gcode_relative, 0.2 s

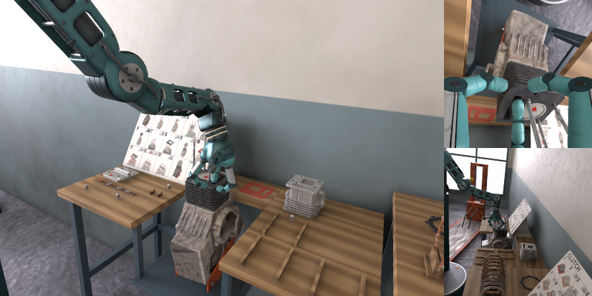R 363 385 117, -13 16 -98, -82 54 20, 33, tips 0 -25 136, 21 12 136, -21 12 136. Base. Camera 437 -351 485, -7 95 -32, 100 8 4

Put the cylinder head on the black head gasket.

G91 G1 X0.1 Y0.2 Z4.9 A0.0 B0.0 C0.0 S33.6
